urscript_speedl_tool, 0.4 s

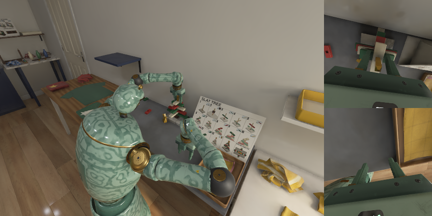R 124 687 564, 0 100 0, 75 0 -66, 59. L 123 600 1024, 12 98 13, 75 0 -67, 41. Base. Camera 789, -1 55 84, 100 1 0

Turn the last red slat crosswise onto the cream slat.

speedl(in_tool([0.000, 0.000, 0.000, 0.00, 0.00, 0.00]), a=5) # right
rq_move(118) # right
speedl(in_tool([-0.027, -0.001, -0.044, 0.00, 0.00, 0.00]), a=5) # left
rq_move(159) # left
set_base([0.000, 0.000, 0.000])
